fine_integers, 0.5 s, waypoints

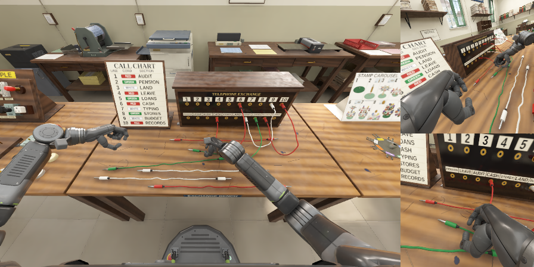R 494 -25 32, 8 50 -86, 99 -15 0, 7, tips 18 31 106, 18 63 108, 7 44 74, -10 40 66, -21 39 59. L 452 337 149, 1 -53 -85, -76 55 -35, 7, tips 18 -31 106, 18 -63 108, 6 -43 74, -10 -40 66, -22 -39 59. Base. Head 0 46. Camera 83 2 610, 68 0 -73, 0 -100 0
49434,-2514,3215,-20800,-17793,-5695,713,1760,3094,10631,1791,6258,10767,659,4356,7389,-972,4035,6633,-2139,3872,5934,45223,33671,14928,11870,-25632,7409,704,1800,-3125,10609,1770,-6321,10762,648,-4338,7417,-1005,-3985,6589,-2162,-3865,5936,0,0,0,11,7999

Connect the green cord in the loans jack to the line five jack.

51035,54,-102,-21055,-17610,-5679,731,1772,3065,10640,1802,6269,10747,657,4364,7407,-974,4037,6644,-2103,3875,5875,45244,33693,14921,11870,-25635,7403,742,1802,-3121,10610,1799,-6358,10790,569,-4361,7362,-1010,-3977,6590,-2098,-3874,5866,1,3,-1,17,7996
